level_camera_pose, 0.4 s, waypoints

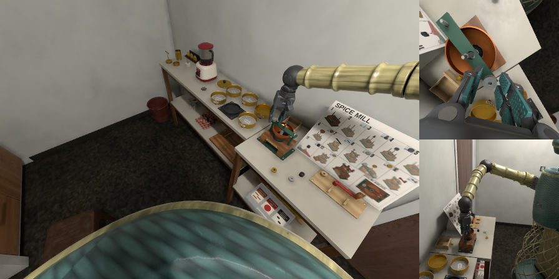R 344 567 620, -1 100 0, -96 -1 27, 36. Camera 729, 0 77 64, 100 0 0
R586642405499600500404499527036

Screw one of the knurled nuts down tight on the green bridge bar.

R586642405499600500400499502012
